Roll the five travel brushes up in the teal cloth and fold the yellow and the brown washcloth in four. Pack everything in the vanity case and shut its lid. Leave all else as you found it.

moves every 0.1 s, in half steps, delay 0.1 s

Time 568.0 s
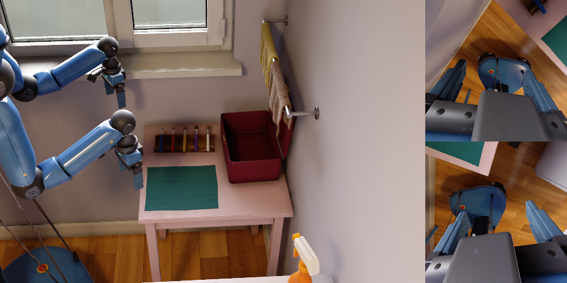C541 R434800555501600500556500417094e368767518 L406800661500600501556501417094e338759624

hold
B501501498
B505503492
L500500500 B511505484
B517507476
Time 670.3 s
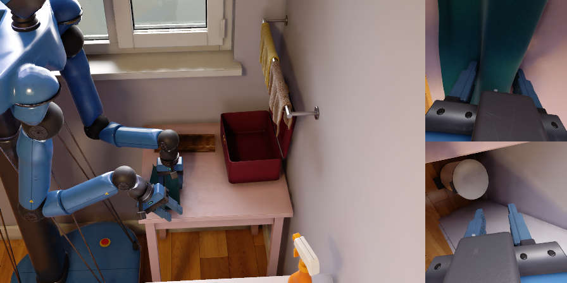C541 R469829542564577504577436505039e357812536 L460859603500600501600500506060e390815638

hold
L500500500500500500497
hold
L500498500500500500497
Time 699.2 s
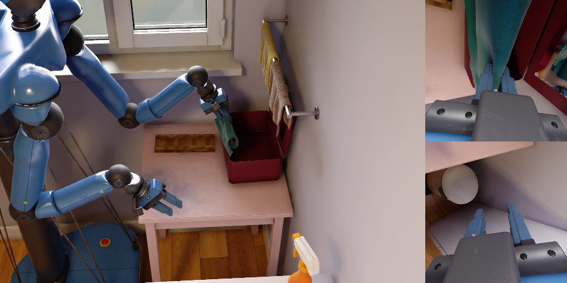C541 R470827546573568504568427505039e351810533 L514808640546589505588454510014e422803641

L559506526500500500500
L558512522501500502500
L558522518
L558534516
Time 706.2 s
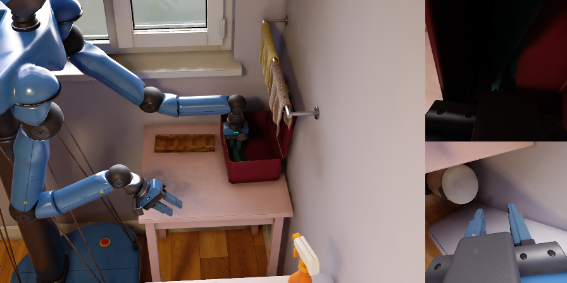C541 R470827546573568504568427505039e351810533 L521852646500600500600500507024e441788646

hold
hold
hold
hold
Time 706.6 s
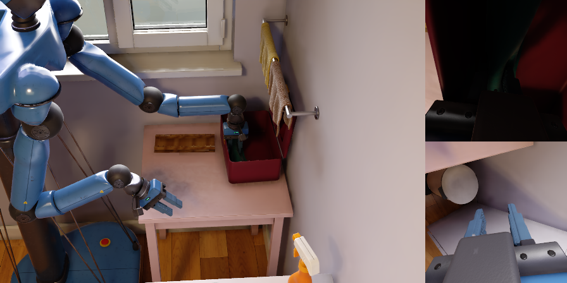C541 R470827546573568504568427505039e351810533 L521852646500600500600500507027e441788646

hold
hold
hold
hold
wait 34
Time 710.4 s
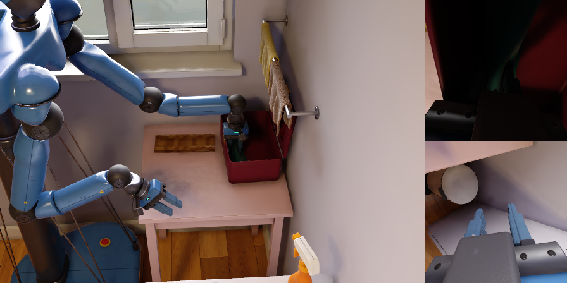C541 R470827546573568504568427505039e351810533 L521852646500600500600500507027e441788646

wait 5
L500490500
L502478499
L502460501
L502446501500500500503
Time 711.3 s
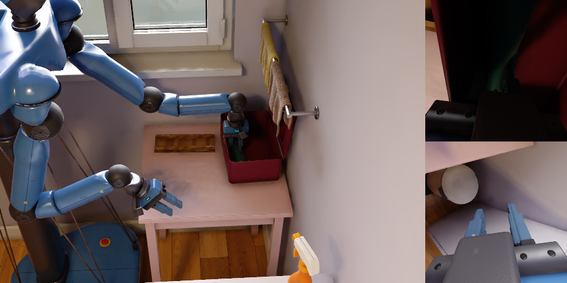C541 R470827546573568504568427505039e351810533 L521849646500600500600500507027e441788646

L501438502500498492500
L499436504501496481504
L494438508502496477500
L490442511503496479500
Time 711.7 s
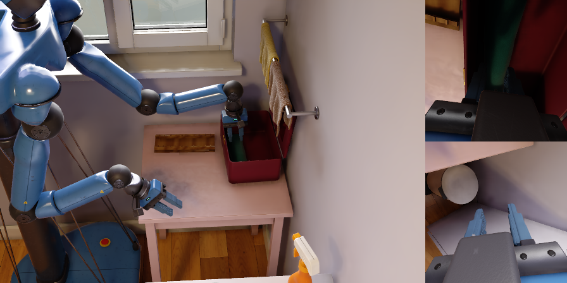C541 R470827546573568504568427505039e351810533 L521835647509600501599491509031e438791646

L492458510502496483500
L494474508501498489500
L497488503
hold
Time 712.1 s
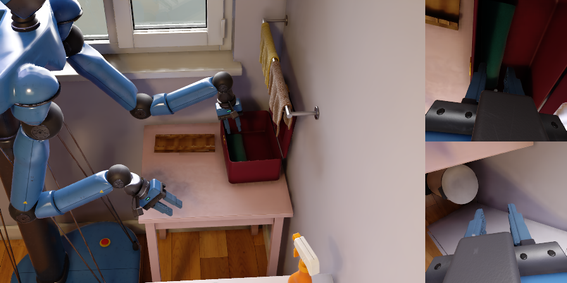C541 R470827546573568504568427505039e351810533 L520827649520598502597479511031e433796646

hold
hold
R506490507501500498500 L499492502501500496500
R517476516501500496500 L498480507500500492503
R531458529500500494500 L495464512500502485500
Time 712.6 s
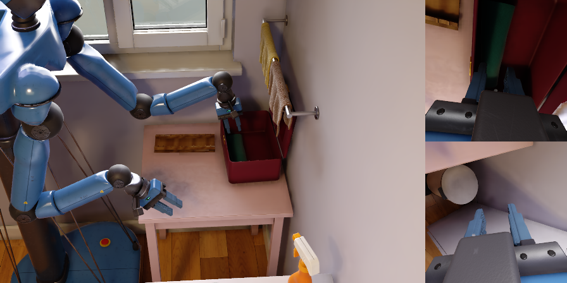C541 R470826547573568504568426504039e352811532 L520826649521598502597478510031e432796646

R542442543502500491500 L493450514501502479500
R546434550501500489500 L494444516502502477500
R549432553501498489500 L494442518502502477505
R550434555501498489500 L497440519502502477500
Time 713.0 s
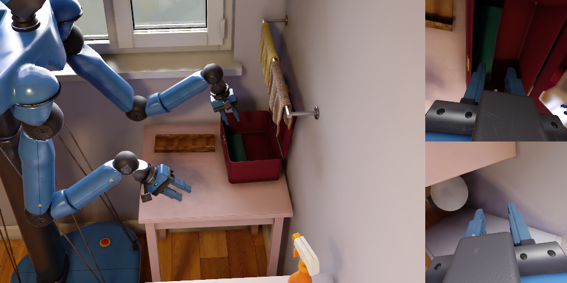C541 R479815555578563504563422504039e365814532 L518816652535594502593465509034e428800647

R550438557501500489503 L499440521502502475500
R549440559502500491500 L501442520502502477500
R548442562500500494500 L502444522503500479503
R548442562500500494500 L504444522503500479500
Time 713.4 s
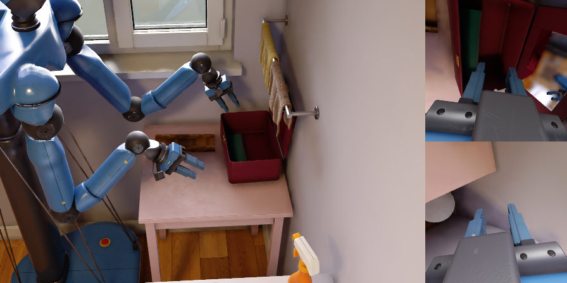C541 R490801568582557505557418503039e384816538 L518803656552585503585448507036e425802649

R548444564500500494500 L504444522503500479500
R547446566500500494500 L502442522503500479500
R547446566500500494500 L502442524502502477503
R547448568500498494500 L502444524502502477500
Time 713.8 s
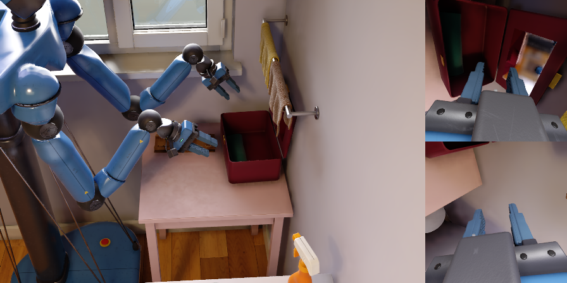C541 R501788582585553505553415503042e402813549 L519791661565576505575435506039e424802651

R546450571500498494500 L503446526503500479500
R543452569502500493503 L502446524501500479500
R540458564502500493500 L502450522501500481500
R530468550 L502464516502500485500
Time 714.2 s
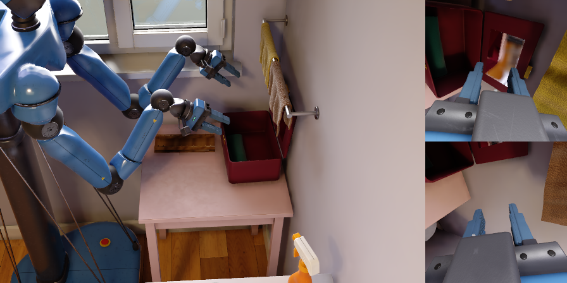C541 R511777597587549505549413503042e415806562 L519778667577564505563423505042e423802654

R519480532499500496500 L501476510502500491500
R507490512 L499488504501500496500
hold
hold
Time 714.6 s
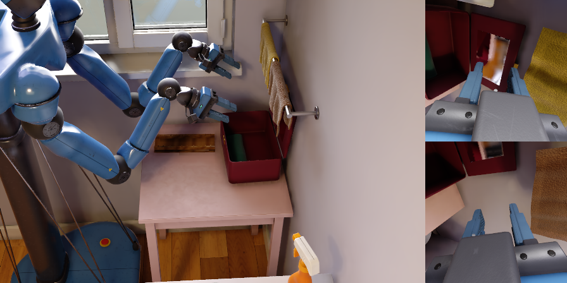C541 R516773605588547505547412503045e420802567 L520773669582557505557418504042e424802656

R500500500
hold
hold
hold
R501492510501500498500 L501492502499500496500
